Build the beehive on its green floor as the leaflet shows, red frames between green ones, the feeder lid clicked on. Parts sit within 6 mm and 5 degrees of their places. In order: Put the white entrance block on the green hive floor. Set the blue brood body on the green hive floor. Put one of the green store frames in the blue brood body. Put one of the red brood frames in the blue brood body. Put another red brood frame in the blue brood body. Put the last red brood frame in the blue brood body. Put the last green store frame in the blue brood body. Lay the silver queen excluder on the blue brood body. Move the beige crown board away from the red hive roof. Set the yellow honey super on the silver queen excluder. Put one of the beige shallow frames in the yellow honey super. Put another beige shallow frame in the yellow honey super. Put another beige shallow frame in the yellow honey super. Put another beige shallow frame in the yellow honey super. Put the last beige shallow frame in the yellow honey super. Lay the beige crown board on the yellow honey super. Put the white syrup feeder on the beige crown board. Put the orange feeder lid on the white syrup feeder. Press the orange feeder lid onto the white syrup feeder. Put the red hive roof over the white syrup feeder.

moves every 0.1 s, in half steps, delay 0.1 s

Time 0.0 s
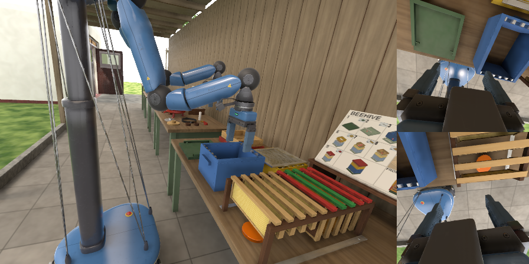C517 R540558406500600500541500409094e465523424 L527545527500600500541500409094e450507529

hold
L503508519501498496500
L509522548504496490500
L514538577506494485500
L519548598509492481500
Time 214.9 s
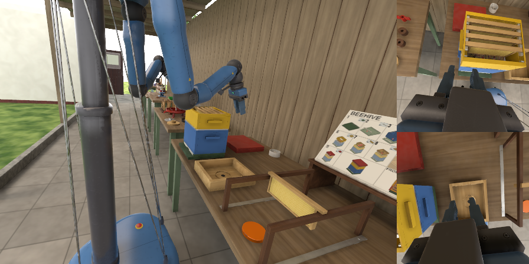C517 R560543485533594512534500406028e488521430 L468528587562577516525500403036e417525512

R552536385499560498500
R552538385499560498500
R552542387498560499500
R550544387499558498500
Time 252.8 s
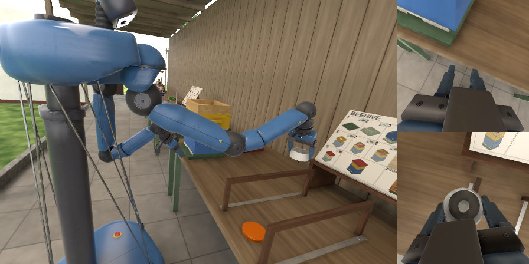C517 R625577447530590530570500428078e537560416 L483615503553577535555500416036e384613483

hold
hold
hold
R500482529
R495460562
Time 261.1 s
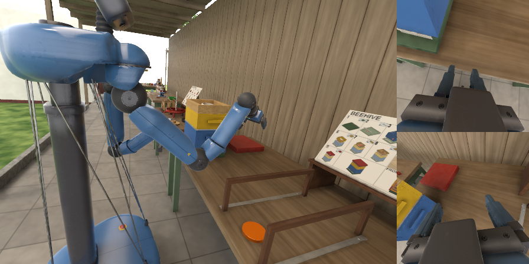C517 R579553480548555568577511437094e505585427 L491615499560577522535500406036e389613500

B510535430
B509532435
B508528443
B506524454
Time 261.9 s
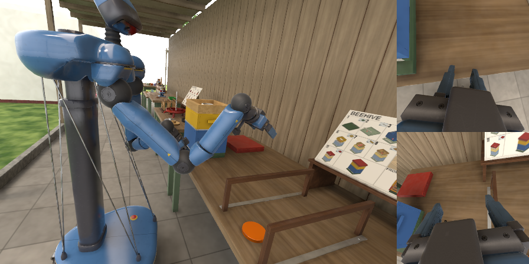C517 R578553448566555551555511417094e491585418 L500615492564577503505500400036e405613525

hold
hold
hold
R493518468498506502500
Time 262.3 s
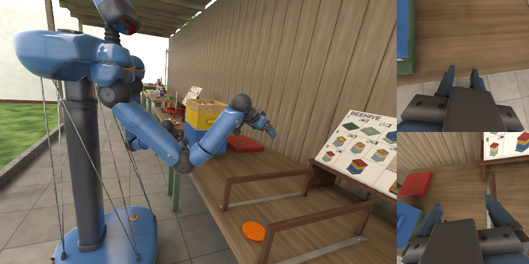C517 R578553447566555551555511417094e491585417 L500615492564577504506500400036e405613524

R486538433494514504500
R482556405493520507500
R479566393491524509500
R477574390491526513500
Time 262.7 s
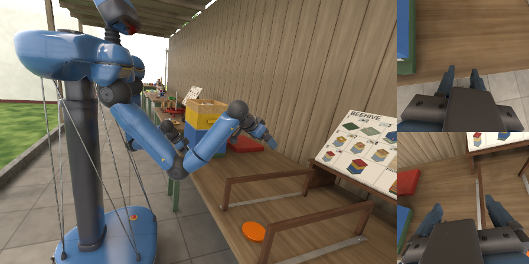C517 R575565428569561538542509410094e484591411 L500615492564577504505500400036e405613524

R477578392489528517500
R475582394488528521500
R473584396488528523500
R474590400488530527500
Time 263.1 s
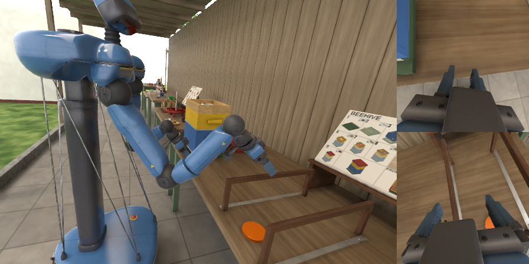C517 R569583405565573519521506402094e476597406 L500615492564577504506500400036e405613524

R472596406490528529500
R473602418491526531500
R474604430493524533500
R480588455494518525500
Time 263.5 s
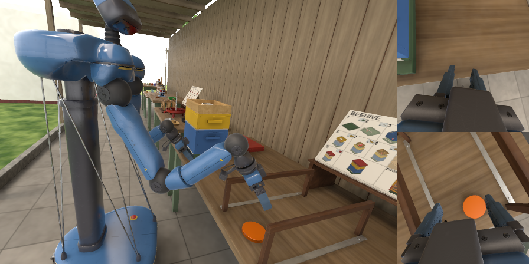C517 R563606386548588502501502400094e472599404 L500615492564577504506500400036e405613524

R488566477497510514500
R495536492499504506500
hold
hold
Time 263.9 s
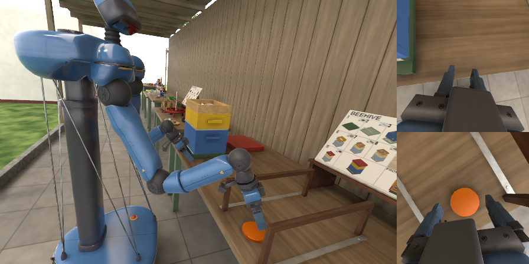C517 R562615383542591498496500400094e470600404 L500615492564577504506500400036e405613524

hold
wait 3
R502498500
hold
hold
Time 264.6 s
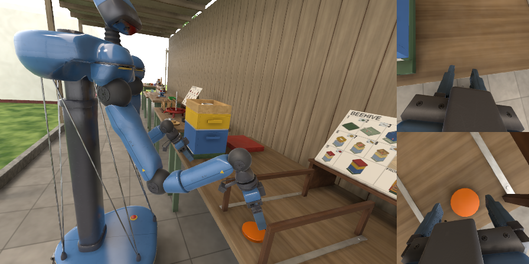C517 R562615383543590498496500400094e470600404 L500615492564577504506500400036e405613524

hold
R498524498
R498548498500502500500
R498558500
R500556500
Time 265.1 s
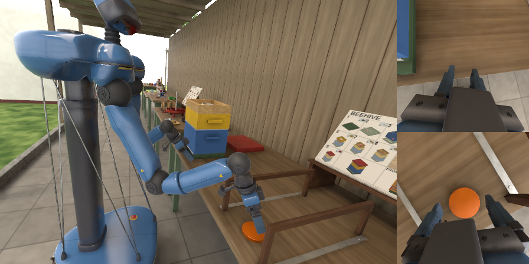C517 R562620383542591498495500400094e468601405 L500615492564577504506500400036e405613524

R500546500
R500534500
R498518500
hold
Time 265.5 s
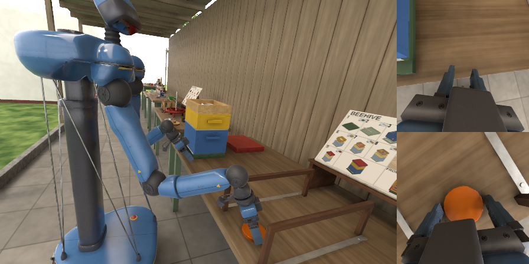C517 R562631383542591498495500400094e464603406 L500615492564577504506500400036e405613524

hold
R500500500500500502460
R500500500500500502460
R500500500500500500460
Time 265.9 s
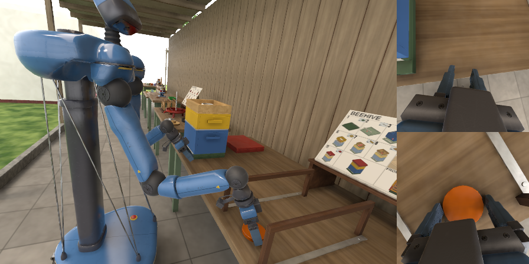C517 R562631383542591498495500400094e465603406 L500615492564577504506500400036e405613524

hold
R500500500500500500460
R500500500500500500490
R500496500500500500490
R500476500500500500490
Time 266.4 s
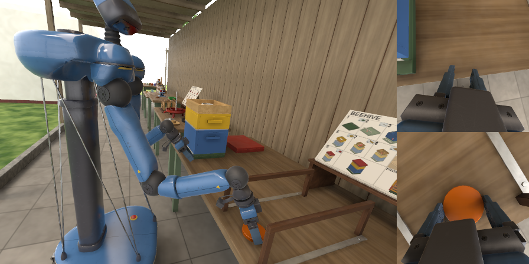C517 R562631383542591498495500400086e465603406 L500615492564577504506500400036e405613524

R502448502
R506418503
R513396511500498500500
R533394529500496500500
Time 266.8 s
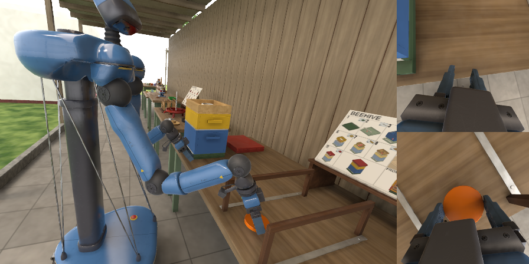C517 R563614384542591498496500400086e471599404 L500615492564577504506500400036e405613524

R552402548500496500500
R563414563500492500500
R568422575500490500500
R567430583500490500500
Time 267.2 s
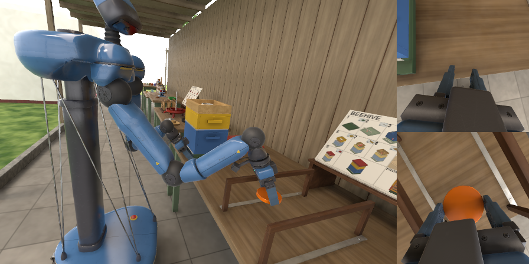C517 R577594397542591500501500400086e488588408 L500615492564577504506500400036e405613524

R566434589500488500500
R562438593502486498500
R556440598502484498500
R551444602500482500500
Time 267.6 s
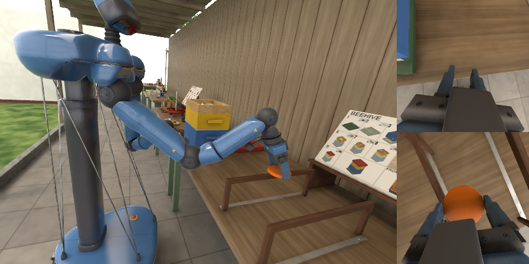C517 R590581418542591505511500401086e500573416 L500615492564577504506500400036e405613524

R545444607500480500500
R537444611500480498500
R530444614502478498500
R520446615502476500500
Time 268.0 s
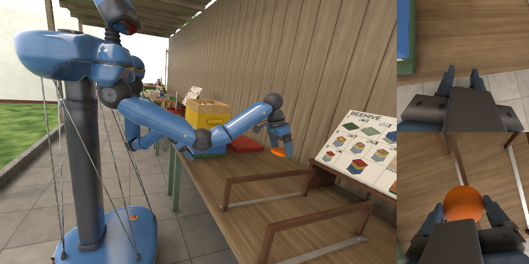C517 R599569443540591511527500404086e508558428 L500615492564577504506500400036e405613524

R512448615500476500500
R502450618500476498500
R492452619500474498500
R482452618502472500500
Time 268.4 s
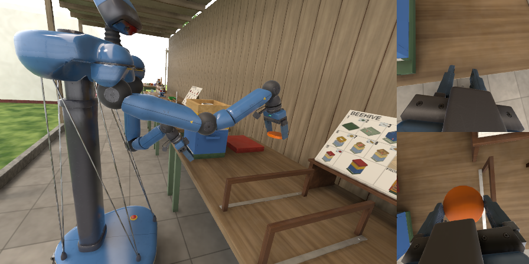C517 R600559465538591518543500409086e511548437 L500615492564577504506500400036e405613524

R474452617502472500500
R466454617500470500500
R457456614500470500500
R449458611502470500500
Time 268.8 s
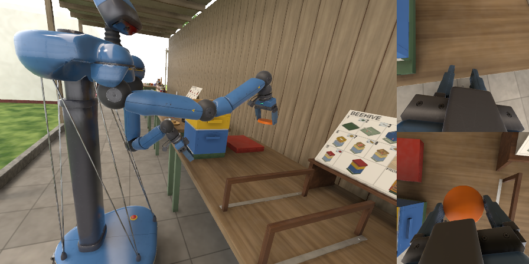C517 R593548495532591527564500423086e509533452 L500615492564577504506500400036e405613524

R443462609502470500500
R435464606500472500500
R428464602500470500500
R424468599500470500500
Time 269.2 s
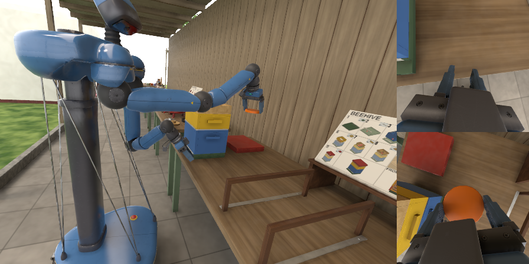C517 R578539519526591534580500440086e504527464 L500615492564577504506500400036e405613524

R420470595500472500500
R413472593500472500500
R409474590500470500500
R405480586500470502500
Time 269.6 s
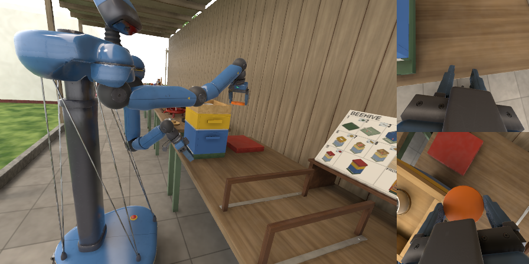C517 R559534540518591538591500459086e496523475 L500615492564577504506500400036e405613524

R402482582502472502500
R400488579502474500500
R396494575500472500500
R395502571500474500500
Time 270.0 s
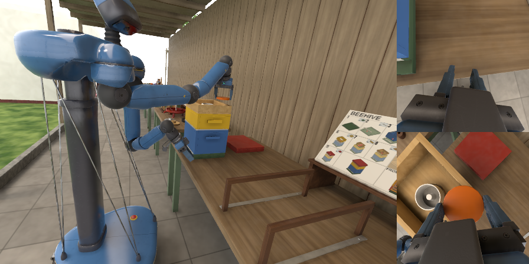C517 R540531555510590541597500477086e490523482 L500615492564577504506500400036e405613524

R399514563500476500500
R423530544500482502500
R454536526500490502500
R481524510
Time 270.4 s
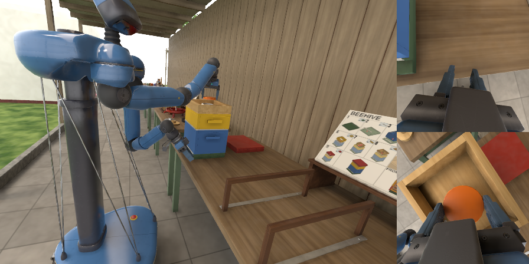C517 R520536568503591542600500493086e480529491 L500615492564577504506500400036e405613524

R494508502500498500500
hold
R500498500
R500500500
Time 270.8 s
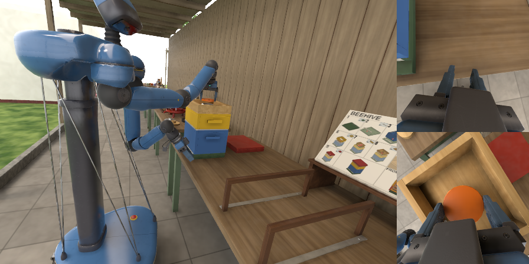C517 R519537568502591542600500494086e479530491 L500615492564577504506500400036e405613524

R500512500
R500526500502500500500
R500528500
R500522500
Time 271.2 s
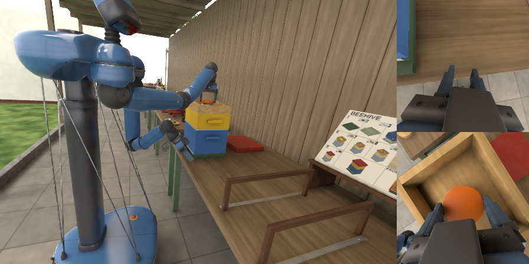C517 R519542568502590543600500494086e479535490 L500615492564577504506500400036e405613524

R500514500
R500510500
R500506500
hold
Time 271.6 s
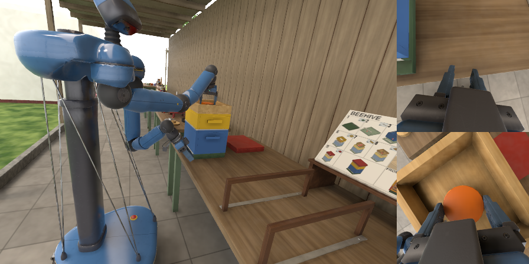C517 R519545568502590543600500494086e479537490 L500615492564577504506500400036e405613524

hold
hold
R500498498500500500510
hold
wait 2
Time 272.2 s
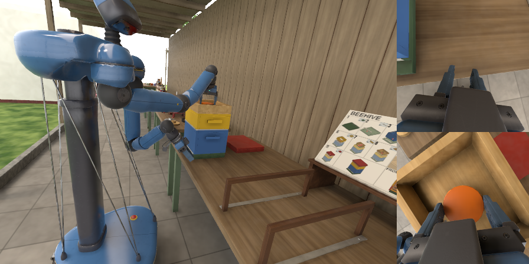C517 R519545568502590543600500494086e479537490 L500615492564577504506500400036e405613524

hold
hold
R498490504498500500500
R499474508492500501500
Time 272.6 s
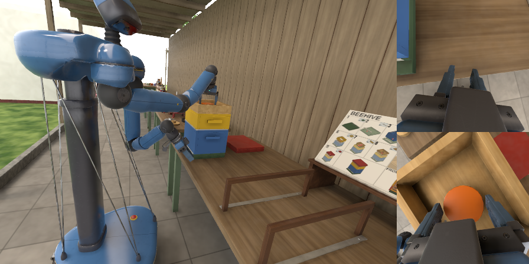C517 R519544569502591542600501494094e479535490 L500615492564577504506500400036e405613524

R501470510488500501500
R501482512488500499500
R501494508492500499500
R500498502496500500500
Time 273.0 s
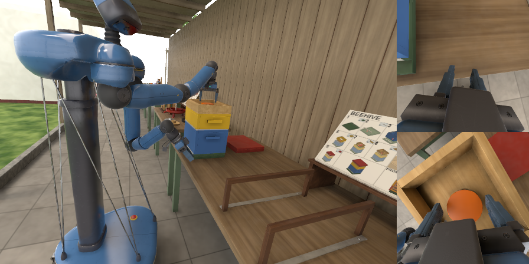C517 R519540571502594535600500494094e478522492 L500615492564577504506500400036e405613524

hold
hold
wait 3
R498500500
hold
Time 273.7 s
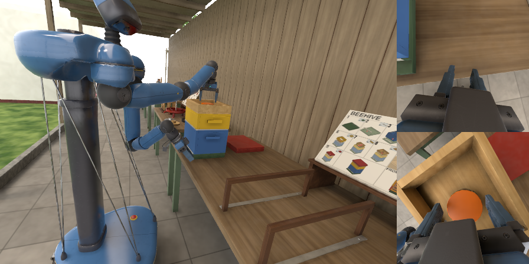C517 R519540571502594534600500494094e478521492 L500615492564577504506500400036e405613524

hold
R500500500
hold
R500500500500500500460
R500500500500500500460
R500500500500500500460
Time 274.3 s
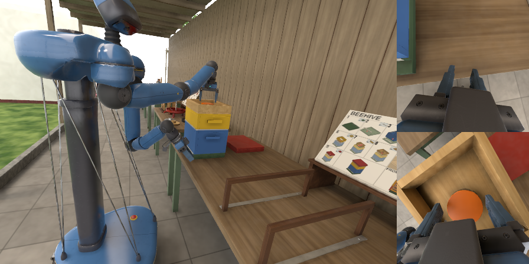C517 R519540571502594534600500494094e478521492 L500615492564577504506500400036e405613524

R500498500500500500460
R500498500500500500460
R498500500500500500460
R498500498500500500460
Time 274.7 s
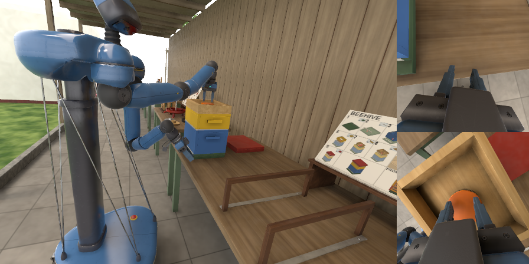C517 R519540571502594534600500494030e477521492 L500615492564577504506500400036e405613524

R500500498500500500470
hold
hold
R500500500
